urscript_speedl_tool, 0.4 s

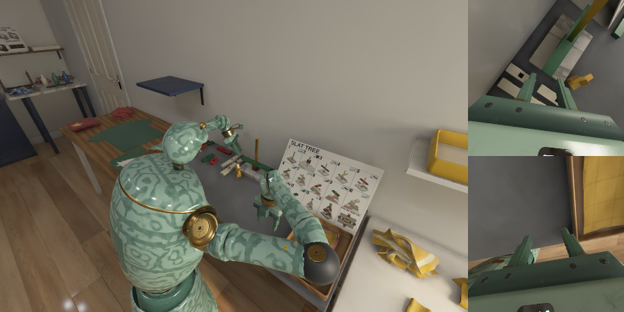R 124 687 564, 0 100 0, 75 0 -66, 59. L 23 682 1090, 48 87 -15, -30 0 -96, 39. Base. Camera 789, -1 55 84, 100 1 0

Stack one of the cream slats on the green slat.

speedl(in_tool([0.000, 0.000, 0.000, 0.00, 0.00, 0.00]), a=5) # right
rq_move(118) # right
speedl(in_tool([-0.041, -0.010, -0.022, 0.30, -0.01, -0.55]), a=5) # left
rq_move(164) # left
set_base([0.000, 0.000, 0.000])
